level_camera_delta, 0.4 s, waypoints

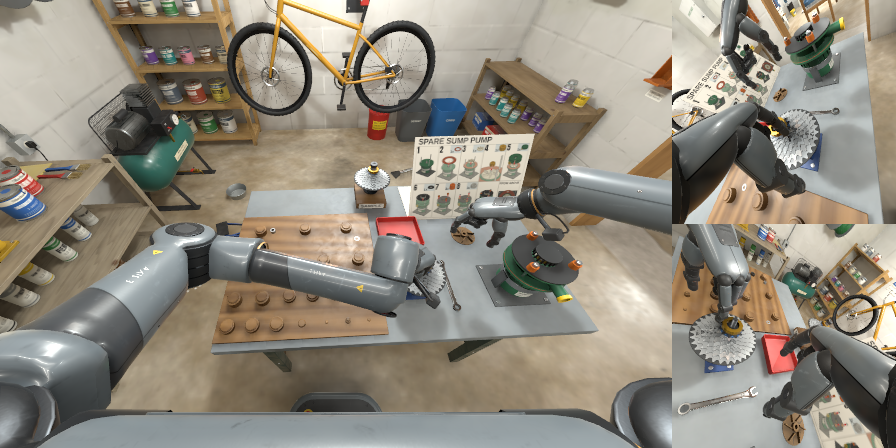R 356 499 378, 1 100 0, -80 1 61, 50, tips 16 1 124, 28 91 125, 6 44 75, -13 40 66. L 189 546 279, 0 100 0, -74 0 -68, 46, tips 17 -1 123, 27 -83 126, 6 -44 75, -13 -41 67. Base. Head 0 50. Camera 707, 0 77 64, 100 0 0

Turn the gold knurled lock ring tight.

R499500501500500500499t500501500i500500500m500500500r500500500 L486501528500499500505t500500500i501489499m500500500r500500499 B500500501 E500500
